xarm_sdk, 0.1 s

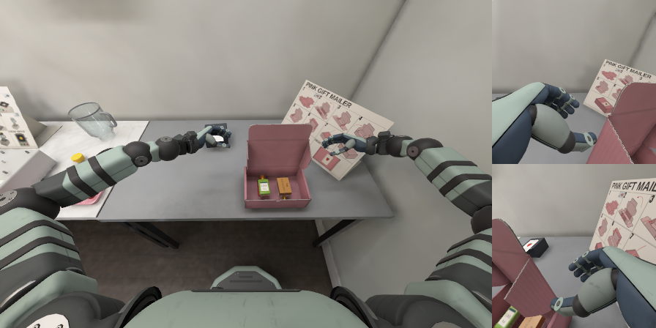R 558 -316 998, -17 88 -44, 98 14 -12, 47, tips 13 10 105, 18 69 106, 3 69 106, -10 70 102. L 557 65 1042, 2 -90 -43, -100 -1 -4, 43, tips 13 -12 104, 17 -67 105, 3 -67 105, -10 -68 102. Base. Head 0 52. Camera 130 -1 1452, 61 0 -79, 0 -100 0
right.set_servo_cartesian([557.9, -315.5, 998.1, -165.3, -63.1, 84.7])
right.set_gripper_position(497)
right.move_thumb(12.6, 9.5, 104.6)
right.move_index(17.8, 69.3, 105.6)
right.move_middle(3.4, 69.1, 105.5)
right.move_ring(-10.4, 69.6, 102.4)
left.set_servo_cartesian([557.2, 64.7, 1042.2, -174.2, -64.3, -94.9])
left.set_gripper_position(454)
left.move_thumb(12.6, -11.6, 104.2)
left.move_index(17.2, -67.5, 104.9)
left.move_middle(3.0, -67.0, 105.3)
left.move_ring(-10.3, -68.3, 102.4)
base.move(0.0, 0.0, 0.0)
head.move(0.0, 52.0)

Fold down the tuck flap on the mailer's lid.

right.set_servo_cartesian([559.8, -316.7, 1016.0, -157.3, -57.7, 83.9])
right.set_gripper_position(541)
right.move_thumb(12.7, 7.4, 104.6)
right.move_index(17.9, 71.2, 105.5)
right.move_middle(3.5, 71.3, 105.5)
right.move_ring(-10.4, 71.3, 102.3)
left.set_servo_cartesian([559.2, 57.9, 1087.7, -172.3, -59.7, -96.2])
left.set_gripper_position(459)
left.move_thumb(12.6, -11.4, 104.3)
left.move_index(17.2, -67.7, 104.9)
left.move_middle(3.0, -67.2, 105.3)
left.move_ring(-10.2, -68.7, 102.4)
